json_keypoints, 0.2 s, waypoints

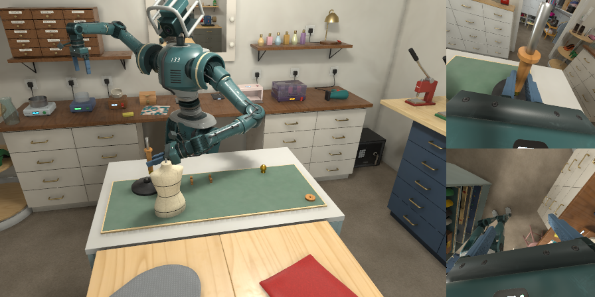R 343 -439 346, 0 0 -100, 0 -100 0, 110. L 515 311 124, 68 -65 -34, -69 -73 0, 19. Base. Camera 1153 1212 730, -69 -57 -45, -64 77 0
{"right": {"points": [342.9, -439.1, 466.5, 343.0, -374.1, 346.5, 342.9, -504.1, 346.5]}, "left": {"points": [433.4, 389.0, 165.0, 501.9, 297.2, 124.4, 528.6, 325.4, 124.3]}, "base": [0.0, 0.0, 0.000]}

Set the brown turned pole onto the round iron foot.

{"right": {"points": [342.9, -439.1, 466.2, 342.9, -374.1, 346.2, 342.9, -504.1, 346.2]}, "left": {"points": [436.6, 386.5, 162.9, 511.7, 301.6, 122.4, 525.5, 316.1, 122.3]}, "base": [0.1, 0.0, 0.000]}
